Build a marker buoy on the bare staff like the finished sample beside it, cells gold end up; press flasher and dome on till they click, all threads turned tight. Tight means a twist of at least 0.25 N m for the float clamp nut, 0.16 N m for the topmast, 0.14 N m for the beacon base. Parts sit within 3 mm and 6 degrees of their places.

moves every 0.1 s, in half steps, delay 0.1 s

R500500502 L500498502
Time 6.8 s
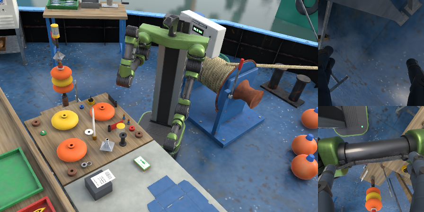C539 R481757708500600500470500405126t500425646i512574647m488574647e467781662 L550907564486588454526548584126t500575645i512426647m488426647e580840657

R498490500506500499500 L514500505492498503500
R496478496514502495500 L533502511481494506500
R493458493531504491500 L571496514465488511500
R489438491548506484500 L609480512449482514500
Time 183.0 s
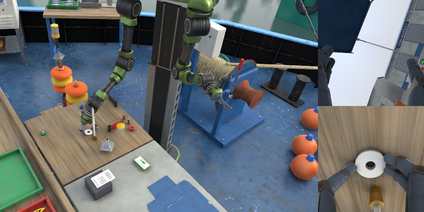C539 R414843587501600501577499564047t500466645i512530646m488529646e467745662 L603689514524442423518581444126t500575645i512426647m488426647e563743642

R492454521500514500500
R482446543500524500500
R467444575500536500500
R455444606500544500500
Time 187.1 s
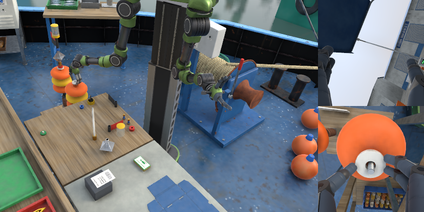C539 R364830712499600500577500436047t500466645i512530646m488529646e454744673 L603689514524441423518581444126t500575645i512426647m488426647e563743642

R502514500
hold
hold
R502500502
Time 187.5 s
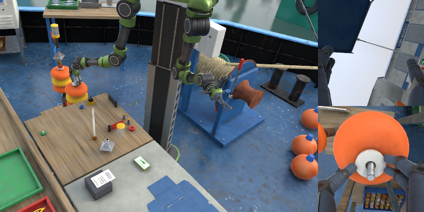C539 R364832712499600500577501436047t500466645i512530646m488529646e453744673 L603689514524441423518581444126t500575645i512426647m488426647e563743642

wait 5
R502500502
hold
hold
R502498502
hold
hold
Rt500516497i500486497m500487497
Rt500506499i500495499m500495499
Rt500499500i500501500m500501500
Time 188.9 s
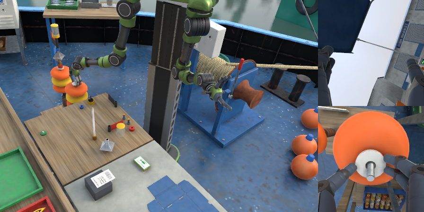C539 R364833712499600500577501436047t500465645i512530646m488530646e453744673 L603689514524441423518581444126t500575645i512426647m488426647e563743642

Rt500498500i500502500m500502500
Rt500497500i500503500m500503500
Rt500496500i500504500m500504500
Rt500491500i500510500m500511500
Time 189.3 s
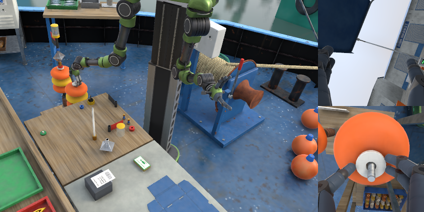C539 R364832712499600500577501436053t500463645i512533646m488533646e453744673 L603689514524441423518581444126t500575645i512426647m488426647e563743642

Rt500495500i500508500
Rm500506500
hold
R502496500
R502486500
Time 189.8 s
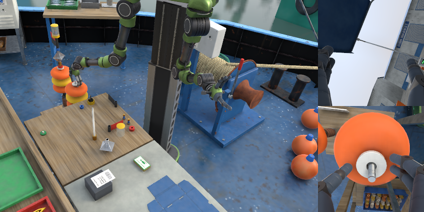C539 R364833712499600500577501436067t500457645i512541646m488542646e453744673 L603689514524441423518581444126t500575645i512426647m488426647e563743642

R502474500
R502464500
R502458500
R502456500
